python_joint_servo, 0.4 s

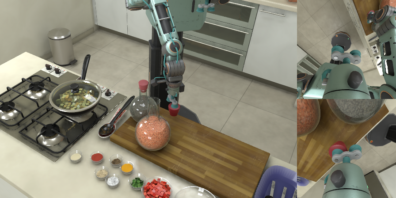R joints 121 -3 8 81 6 -40 83, 628 -181 128, 0 0 -100, -99 -17 0, 0. L joints 158 -10 42 76 39 -78 4, 489 -20 492, 0 0 -100, 0 -100 0, 40. Torso joints 804. Camera 1607 -517 999, -75 17 -64, 21 98 1
right.servo_j([2.107, -0.056, 0.138, 1.410, 0.112, -0.694, 1.445])
right.gripper.move(0.000)
left.servo_j([2.751, -0.182, 0.735, 1.327, 0.677, -1.359, 0.078])
left.gripper.move(0.040)
torso.move(0.804)

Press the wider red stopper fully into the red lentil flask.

right.servo_j([2.123, -0.053, 0.131, 1.362, 0.115, -0.783, 1.432])
left.servo_j([2.752, -0.183, 0.734, 1.326, 0.677, -1.362, 0.077])
